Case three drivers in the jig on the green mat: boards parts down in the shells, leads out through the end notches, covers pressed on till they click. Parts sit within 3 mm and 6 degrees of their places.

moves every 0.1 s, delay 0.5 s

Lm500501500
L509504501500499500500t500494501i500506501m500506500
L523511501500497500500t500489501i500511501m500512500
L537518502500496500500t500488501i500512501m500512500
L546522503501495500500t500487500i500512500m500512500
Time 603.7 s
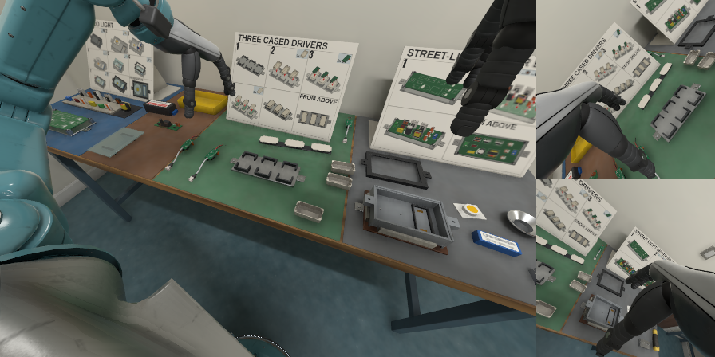C548 R549524294500600500556500583096t515488623i521606624m504606625e591490228 L473550346500600500444500417096t515512623i521394624m504394625e400542316

L551525504501494500500t500488500i500511500m500512500
L552525504501493499500t500488500i500511500m500512500
L551525503501494499500t500498500i500500499m500501500
L551525503501494499500t500487499i500507499m500503499
L551525503501494500500t500499500i500503500m500503500
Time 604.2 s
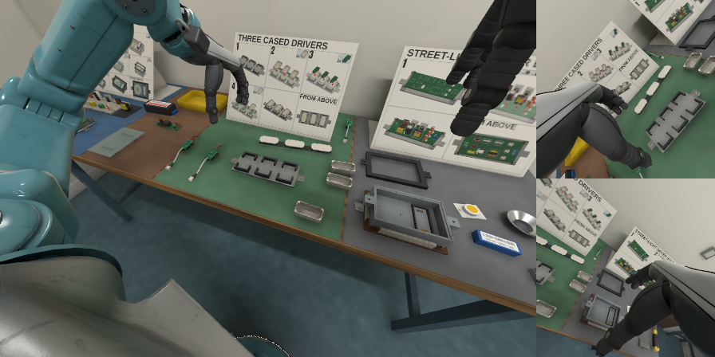C548 R549524294500600500556500583096t515488623i521606624m504606625e591490228 L484555346500600500448500414079t515500624i521407626m504406625e407545321

L551525503501494500500t500497500i500505500m500505500
L551525504502494499500t500496500i500504500m500501500e547508502
L551525504502494499500t501481497i500512499m500505499e546507499
L552523504501494499500t500501500i500500501m500501500e548507495
L553522503501494499500i500496501e549506492
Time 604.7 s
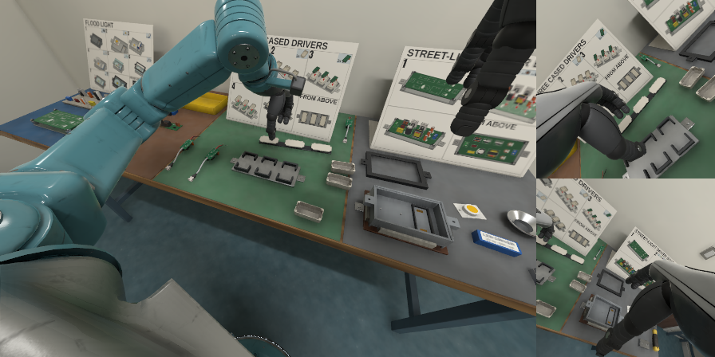C548 R549524294500600500556500583096t515488623i521606624m504606625e591490228 L511568348500600501459501409052t515485624i521419625m504417625e433553332

L550523503501494499500t499510501m500499501
L545525504501494499500
L534525503501496499500t500501500
L520524502501498499500
L508518502
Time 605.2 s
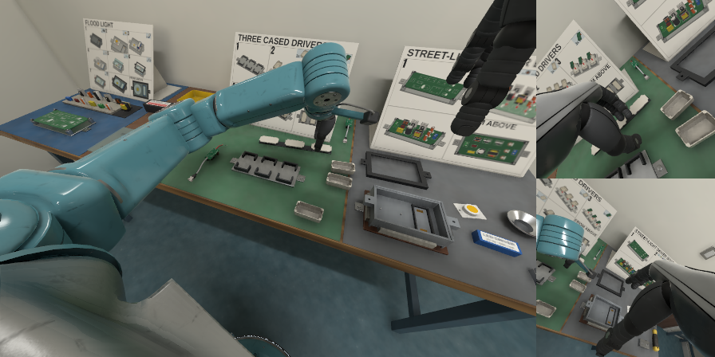C548 R549524294500600500556500583096t515488623i521606624m504606625e591490228 L539581350500600502469502405039t516478624i521426626m504422625e459558333

L503508501
hold
hold
L500502500
L502508499500499500500
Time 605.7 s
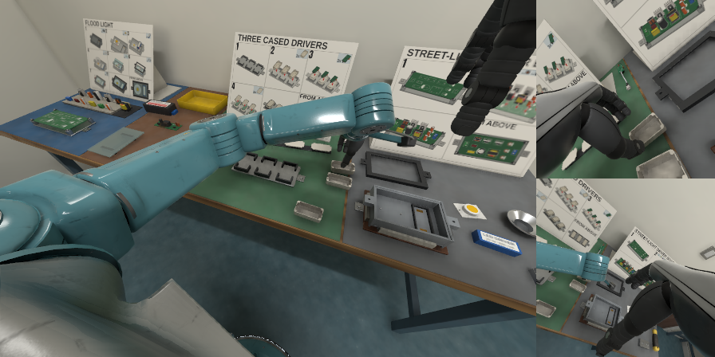C548 R549524294500600500556500583096t515488623i521606624m504606625e591490228 L557593351500600504476504403048t515485624i521422626m504421626e478561327

L504515497
L504517497500499500500
L503514498
L502508500
hold
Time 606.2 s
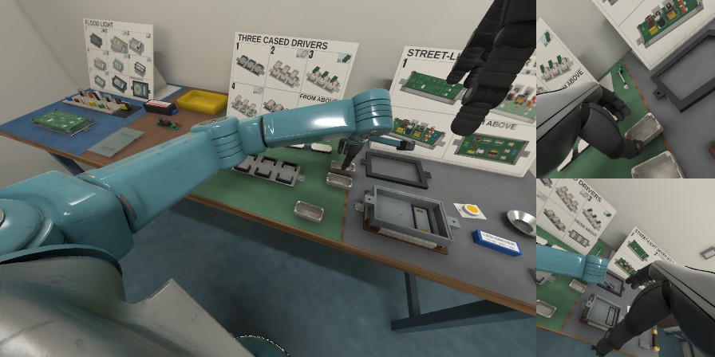C548 R549524294500600500556500583096t515488623i521606624m504606625e591490228 L557595351501600504476504403048t515485624i521422626m504421626e479562326

L500500500
hold
Lt500497500i500504500m500503500
Lt500492500i500510500m500509500
Lt500490500i500506500m500511500
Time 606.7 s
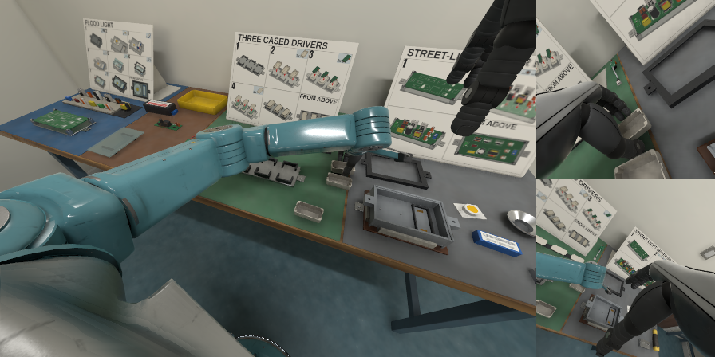C548 R549524294500600500556500583096t515488623i521606624m504606625e591490228 L559601350501600504478504403048t515485624i521422626m504421626e480566324

Lt500496500i500507500m500506500
Lt500501500m500504500
Lt500498499i500504499m500501499
L500498500t501494499i500504499m500501499
L498485500500502500500
L495472499500507500500t500493499m500502499e492484508
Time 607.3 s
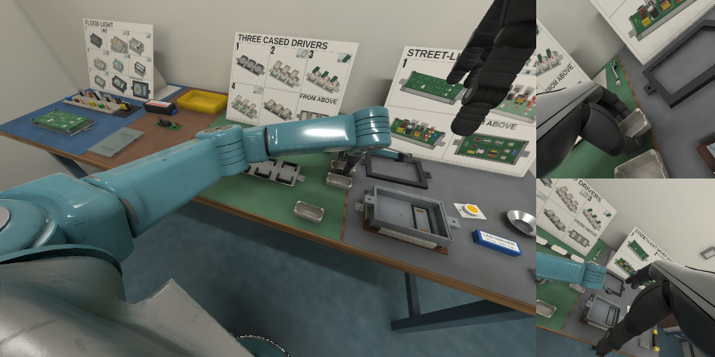C548 R549524294500600500556500583096t515488623i521606624m504606625e591490228 L559601350501600504478504403033t515477624i521429626m504430626e480566325

L486466499500516500500i500504499
L477469498500526500500m500502500
L473480497499531501500
L472490497499532501500
L472496497500532500500
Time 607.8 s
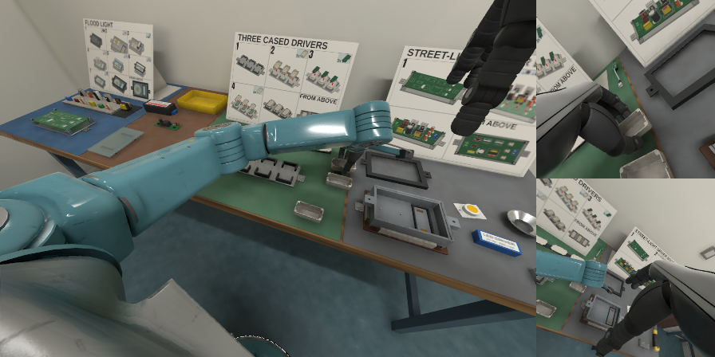C548 R549524294500600500556500583096t515488623i521606624m504606625e591490228 L558597350501600504475504403032t515478624i521431626m504431625e480565325

L472499497500533500500
L473500497499533500500
L473501497499532500500
L472501498499532500500
L472501498499532500500
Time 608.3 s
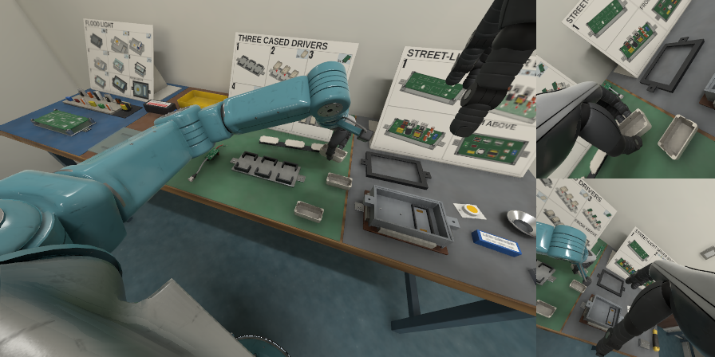C548 R549524294500600500556500583096t515488623i521606624m504606625e591490228 L546586349502600503433504426031t515478624i521432626m504431625e461560332

L473502498499532500500
L473504497500532500500e483498497
L474509498500531500500e487500497
L477515498500528501500
L484520498499519501500
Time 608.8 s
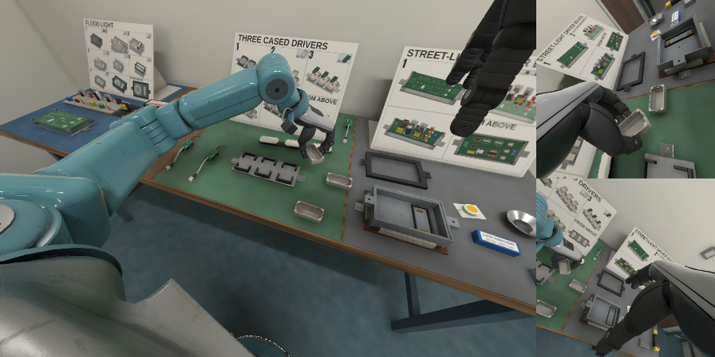C548 R549524294500600500556500583096t515488623i521606624m504606625e591490228 L532586347503600501403504476031t515478624i521432626m504431626e440561332

L491520499499510501500
L496513500500504500500
L499505500
hold
L500500500500500501500
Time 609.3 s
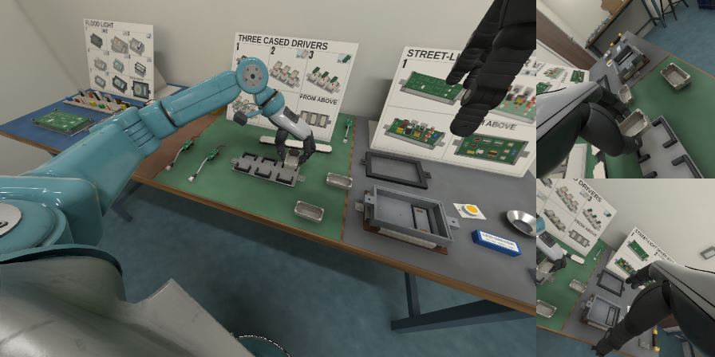C548 R549524294500600500556500583096t515488623i521606624m504606625e591490228 L519591346504600500405503530031t515478624i521432626m504431626e432561330

Lt502494499
hold
L500501500
L500504499
L499508498499499499500
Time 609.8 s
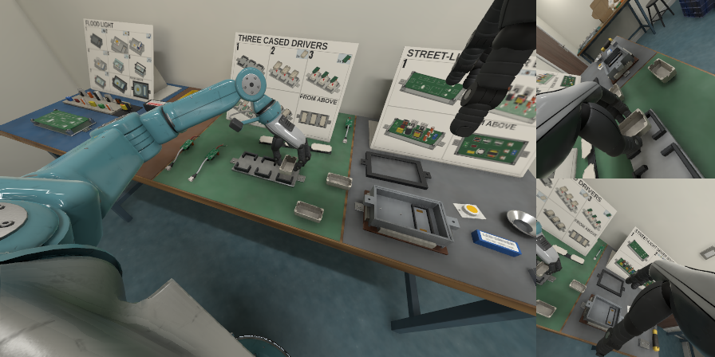C548 R549524294500600500556500583096t515488623i521606624m504606625e591490228 L517595346504600499406504535031t515478624i521432626m504431626e431563329

L499511498
L499510499
L500507500
hold
L500501500t499494499
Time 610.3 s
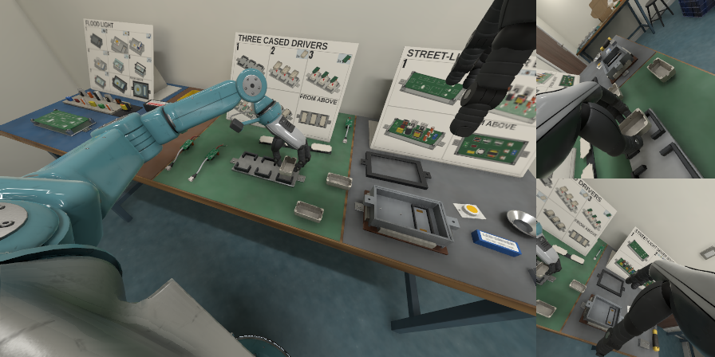C548 R549524294500600500556500583096t515488623i521606624m504606625e591490228 L517596345503600499406503535031t516478624i521432626m504431625e431564329

hold
Lt500496499i500503499
Lt501499500i500501500m500501500
Lt501500500i500499500m500499500
Lt501501500i500499500m500498500
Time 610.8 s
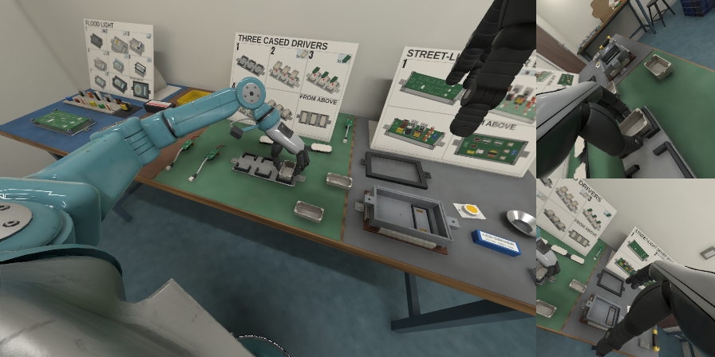C548 R549524294500600500556500583096t515488623i521606624m504606625e591490228 L517600345504600498406504534031t516478624i521432626m504431625e430565329

Lt501502500i500498500m500498500
Lt500503500i500497500m500497500
Lt500505500i500493500m500493500
Lt499505500i500493500m500493500
hold
Lt500501500
L500497500
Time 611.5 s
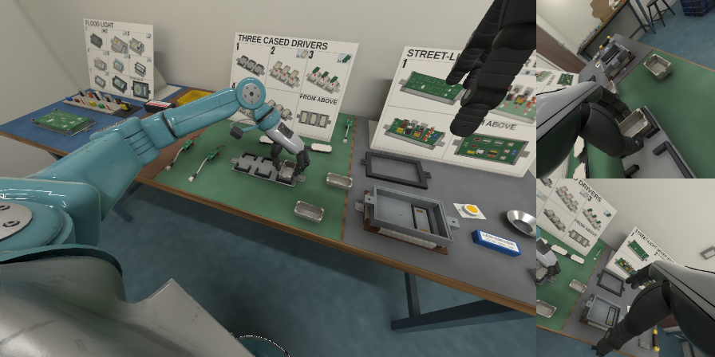C548 R549524294500600500556500583096t515488623i521606624m504606625e591490228 L517600345504600498406504534036t516480624i521430626m504429626e430565328

L502486500500497500500
L506474499500492500500
L516472496500480500500
L525476494500468500500
L529486492500462500500
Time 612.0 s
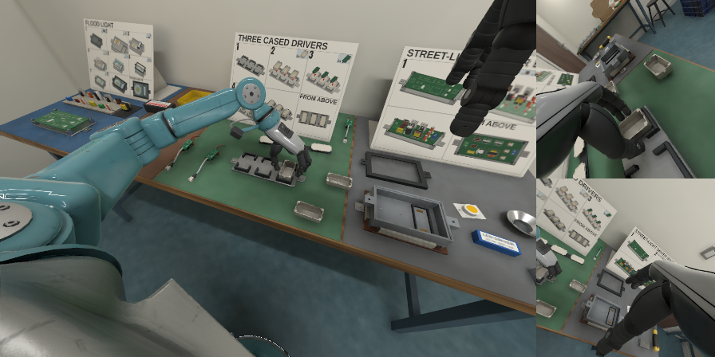C548 R549524294500600500556500583096t515488623i521606624m504606625e591490228 L517600345504600498406504534048t515485624i521422626m504422626e430565328

L530494492500461500500
L531498492500461500500
L531499492500460499500
L530501492500460499500e545502503
L530503493500461500500e552500501
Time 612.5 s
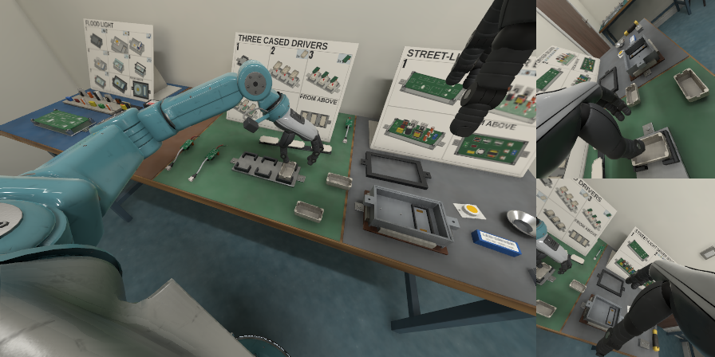C548 R549524294500600500556500583096t515488623i521606624m504606625e591490228 L524588344503600500400503500048t516485624i521422626m504422626e431561330

L529506493500463500500
L526511494501466500500
L518516495501475501500
L510518497500485501500
L504513499500493500500
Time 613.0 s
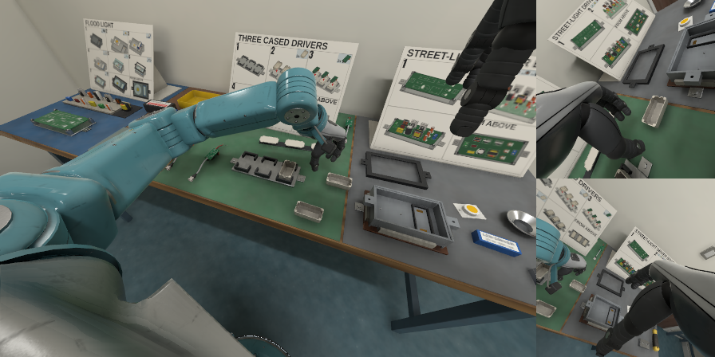C548 R549524294500600500556500583096t515488623i521606624m504606625e591490228 L540588339503600502425504434048t516485624i521422626m504422626e448562332

hold
hold
hold
L503508499
L505515498500499500500
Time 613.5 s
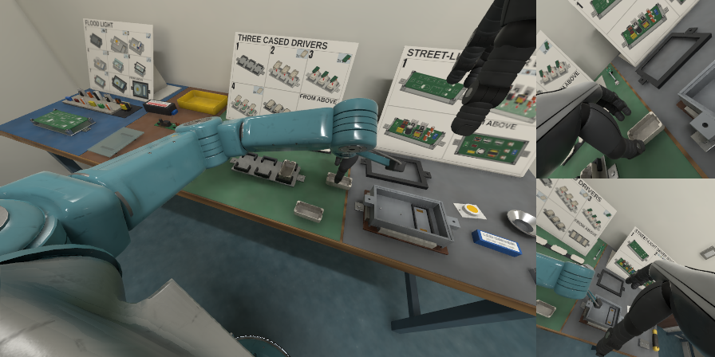C548 R549524294500600500556500583096t515488623i521606624m504606625e591490228 L550594337501600503461503408048t516485624i521422626m504422626e470564329

L505517498
L504514499
L502509499
hold
L500500500
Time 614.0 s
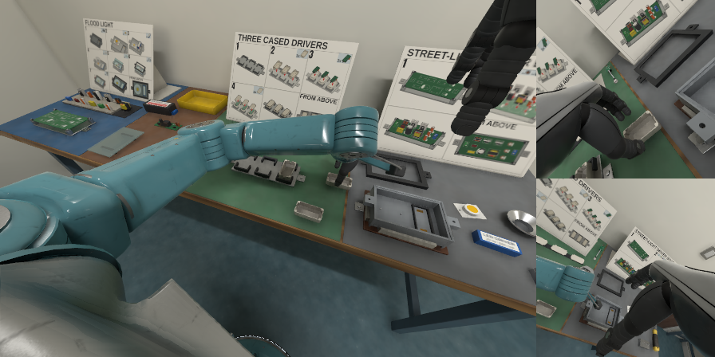C548 R549524294500600500556500583096t515488623i521606624m504606625e591490228 L551597337501600504462504408048t516485624i521422626m504422626e471565328

hold
Lt500497500i500503500m500503500
Lt500491500i500509500m500509500
Lt500498500i500502500m500501500
Lt500494499i500504499m500502499
Lt499498500i500505500m500505500
Lt499497500i500505500m500505500
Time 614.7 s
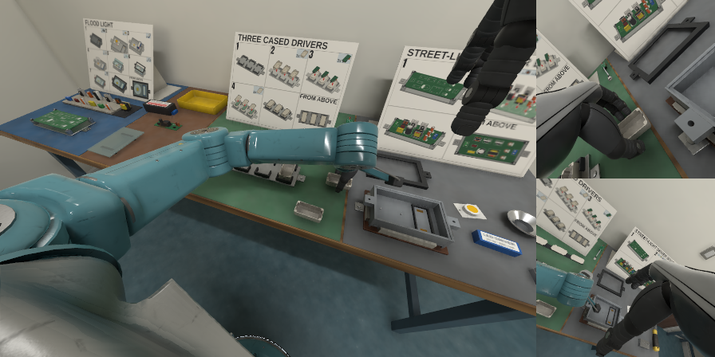C548 R549524294500600500556500583096t515488623i521606624m504606625e591490228 L552601336501600504463504407048t516485624i521422626m504422626e472568327

Lt500501500i500499500m500505500
Lt501497499i500501499m500499499
L500498500t501494499i499503499m500500499
L499487500500502500500
L495473501500505500500e495484506
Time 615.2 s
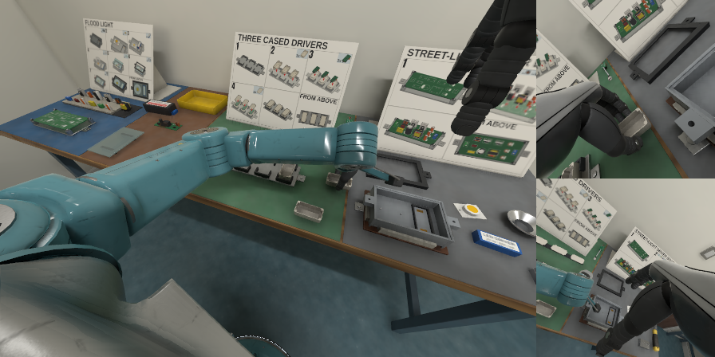C548 R549524294500600500556500583096t515488623i521606624m504606625e591490228 L552601336501600504463504407034t515478624i521429625m504428625e472568327

L486465504500512500500e480480511
L476464508499520500500i500504500m500502500
L469475510499527501500t500496500
L466487510500530501500
L464496510500530500500t500494499i500505499
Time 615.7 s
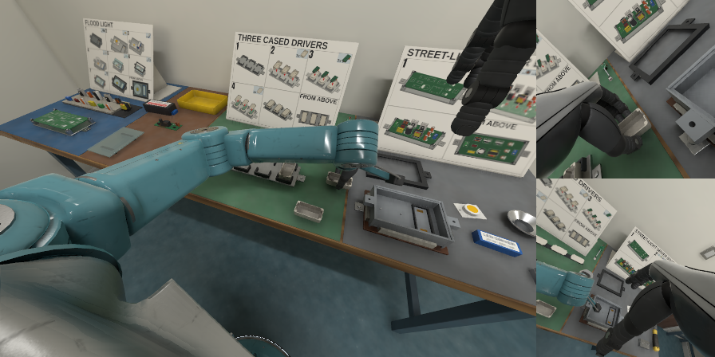C548 R549524294500600500556500583096t515488623i521606624m504606625e591490228 L552599336501600504462504408032t516477624i521430625m504429625e472568327

L464499510499530500500
L465501510499531500500
L465501510499531500500
L465500511500530500500
L465500511500530500500
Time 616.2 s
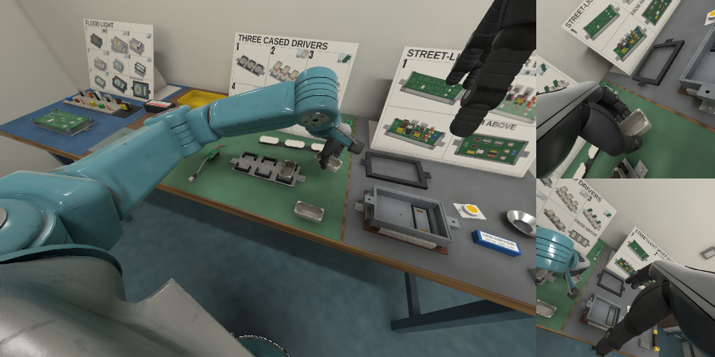C548 R549524294500600500556500583096t515488623i521606624m504606625e591490228 L540585340502600503430503429032t515477624i521431626m504430625e453561332

L465502511500531500500
L465505510499531500500
L468512509500528500500
L473519508500524501500
L482522505500517501500
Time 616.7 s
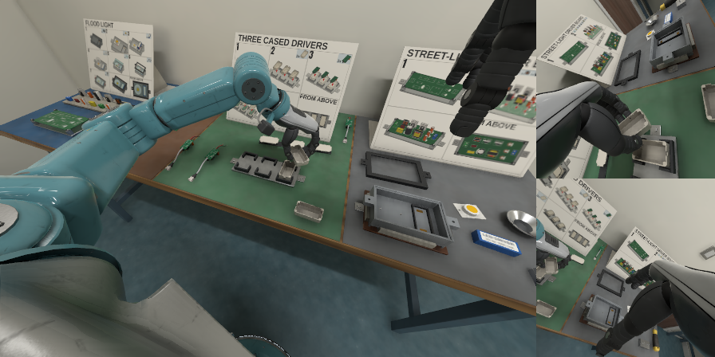C548 R549524294500600500556500583096t515488623i521606624m504606625e591490228 L521585345503600501403503476031t515477624i521431626m504430625e428559330

L491520503500509501500
L496513501
hold
hold
hold
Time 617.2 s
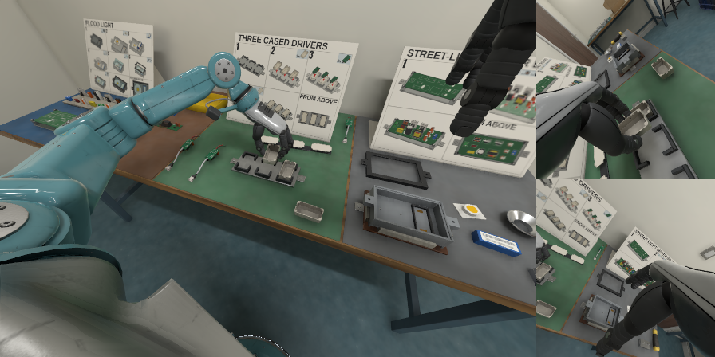C548 R549524294500600500556500583096t515488623i521606624m504606625e591490228 L504590350504600499404504527031t515477624i521431626m504430625e420559326

L500504500499500500500
L500509500498500500500
L500511500497500500500e500501500
L500509501
L500505501499499500500
hold
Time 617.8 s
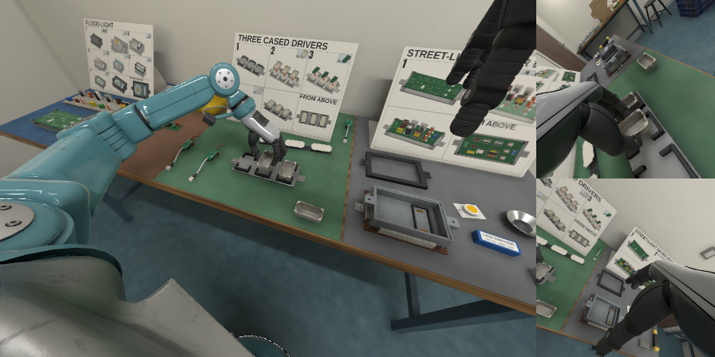C548 R549524294500600500556500583096t515488623i521606624m504606625e591490228 L501595351503600499406503535031t515477624i521431626m504430625e420561326

hold
L500500500
Lt500495499i500503499
Lt500498500i500501500m500501500
Lt500501500i500499500m500499500
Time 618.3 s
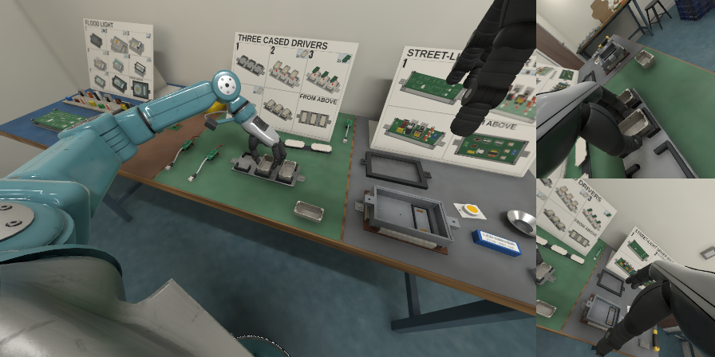C548 R549524294500600500556500583096t515488623i521606624m504606625e591490228 L501599351503600496406504534032t515477624i521431626m504430625e420562326

Lt500501500i500499500m500498500
Lt500502500i500498500m500498500
Lt500502500i500497500m500497500
Lt500506500i500493500m500494500
Li500493500m500494500
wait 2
L500498500
L502486498500498500500
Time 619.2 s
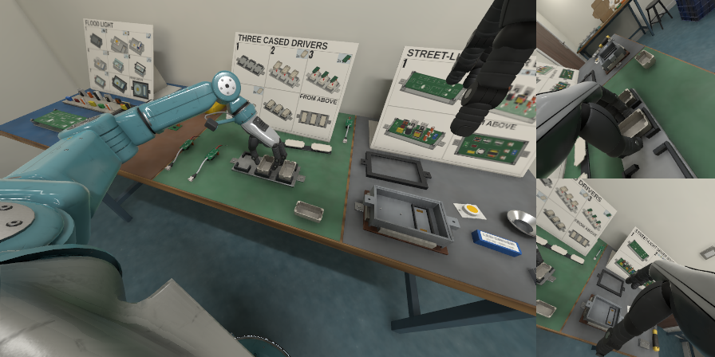C548 R549524294500600500556500583096t515488623i521606624m504606625e591490228 L501600351503600495406504534038t515480624i521428626m504427625e420562326

L504473493500493500500
L510470483501481501500
L517474473501469501500
L521485467500464500500
L521494465500462500500
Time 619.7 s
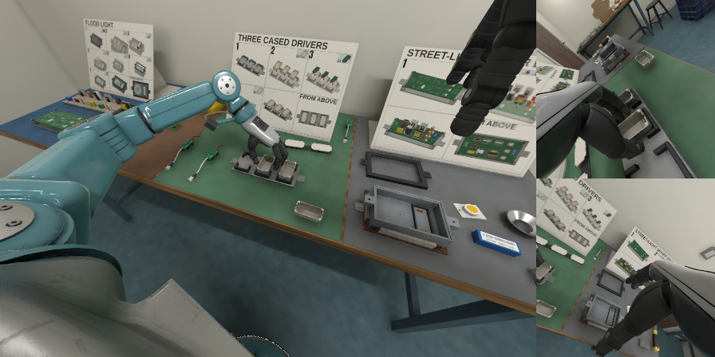C548 R549524294500600500556500583096t515488623i521606624m504606625e591490228 L501599351503600495406504534048t515485624i521422626m504422625e420562326

L521500464500461500500
L522500464501461500500
L523500465501460500500
L523501466501459500500
L522506467501462500500e575507512
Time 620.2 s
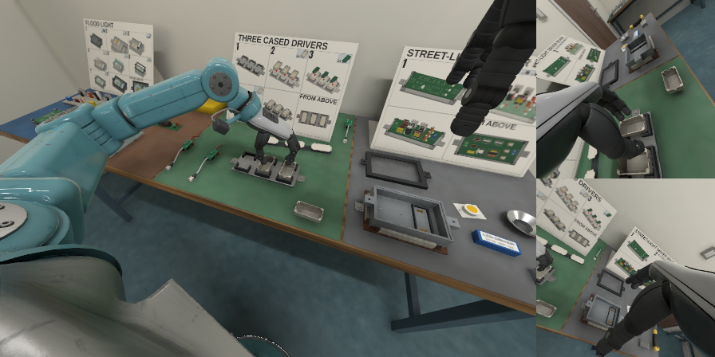C548 R549524294500600500556500583096t515488623i521606624m504606625e591490228 L509587339503600498401502489048t515485624i521422626m504422625e415557325

L520512470501466500500e572497507
L514516478501475500500e552493502
L508518487500485500500e530495499
L503513495500493500500e513498499
L501505499e504499500
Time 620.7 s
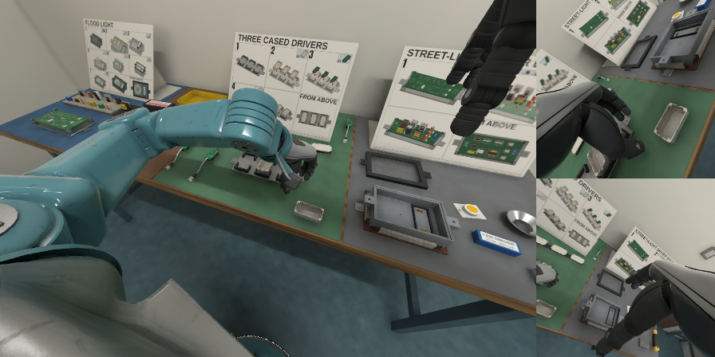C548 R549524294500600500556500583096t515488623i521606624m504606625e591490228 L520588320502600502433503426048t515485624i521422626m504422625e435561331

hold
hold
L502509499e501498500
L505516498e503496500
L505517498499499500500e504497500
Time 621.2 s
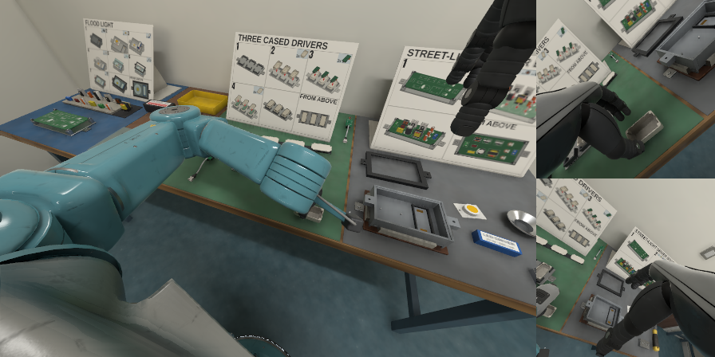C548 R549524294500600500556500583096t515488623i521606624m504606625e591490228 L525595312502600504460504408048t515485624i521422626m504422625e458560332

L504514499e504498500
L502508499500500500500
hold
L500500500
hold
